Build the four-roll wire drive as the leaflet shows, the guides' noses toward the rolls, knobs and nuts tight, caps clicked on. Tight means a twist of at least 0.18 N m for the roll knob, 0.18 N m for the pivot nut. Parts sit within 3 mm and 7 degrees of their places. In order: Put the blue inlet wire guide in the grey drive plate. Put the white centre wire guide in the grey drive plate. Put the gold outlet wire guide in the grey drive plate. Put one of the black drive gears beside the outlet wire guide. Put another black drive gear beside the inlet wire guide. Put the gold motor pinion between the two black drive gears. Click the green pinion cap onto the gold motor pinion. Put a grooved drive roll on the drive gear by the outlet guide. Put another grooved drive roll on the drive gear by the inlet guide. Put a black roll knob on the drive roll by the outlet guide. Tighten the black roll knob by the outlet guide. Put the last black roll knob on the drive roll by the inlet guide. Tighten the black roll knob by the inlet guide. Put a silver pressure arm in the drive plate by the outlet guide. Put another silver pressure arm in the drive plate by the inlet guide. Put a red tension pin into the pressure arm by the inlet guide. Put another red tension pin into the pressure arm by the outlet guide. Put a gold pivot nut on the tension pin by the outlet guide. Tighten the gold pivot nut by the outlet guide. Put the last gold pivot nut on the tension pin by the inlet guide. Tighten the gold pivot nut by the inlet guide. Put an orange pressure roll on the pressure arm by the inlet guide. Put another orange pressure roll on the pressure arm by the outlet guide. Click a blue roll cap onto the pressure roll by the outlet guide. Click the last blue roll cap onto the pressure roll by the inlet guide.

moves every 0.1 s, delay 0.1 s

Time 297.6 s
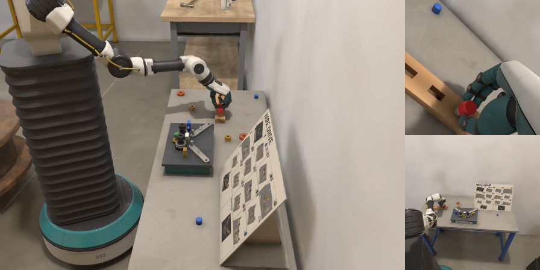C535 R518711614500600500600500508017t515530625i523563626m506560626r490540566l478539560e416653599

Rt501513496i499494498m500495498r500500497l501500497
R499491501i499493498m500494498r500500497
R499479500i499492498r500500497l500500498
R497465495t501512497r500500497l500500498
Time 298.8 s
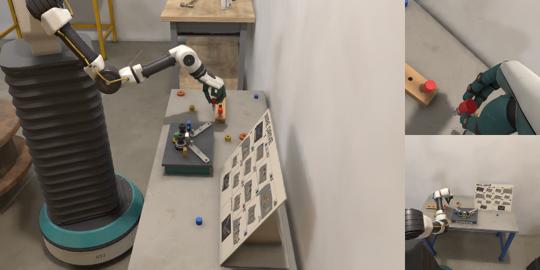C535 R509690586500600501600500507013t515533624i524563626m505560625r490541557l478541552e407661575

R488504471
R493506483r500501499
R497503493
hold
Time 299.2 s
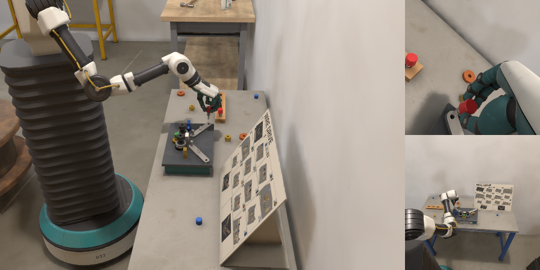C535 R504692573500600501600500507013t515533624i524563626m505560625r490542557l478541551e402661562

R499498500499500500500
R499498500
hold
R499499501
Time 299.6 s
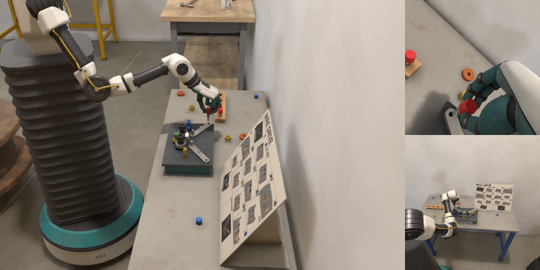C535 R504692572500600500600500507013t515533624i524563626m505560625r490542556l478541551e402661561

R499501501
R500503500
R500504500
R500504500
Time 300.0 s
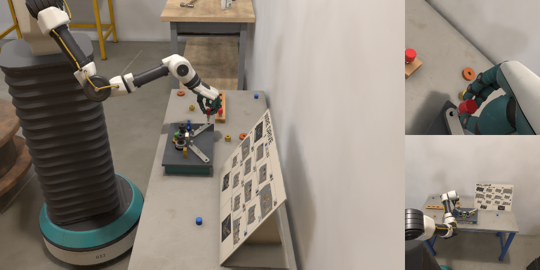C535 R504693572500600500600500507013t515533624i524563626m505560625r490542556l478541551e402661561

R499504501
R499505500
R499505501
R499504501
